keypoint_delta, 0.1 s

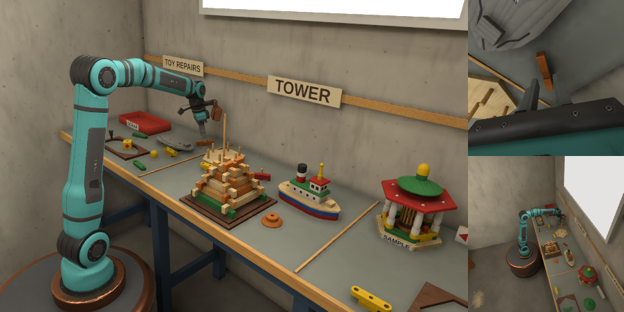R -130 576 1593, 18 98 5, -27 0 96, 26. Base. Camera 636, 1 40 92, 100 -4 0

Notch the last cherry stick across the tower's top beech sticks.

R504521502499501498499501498 B500500500
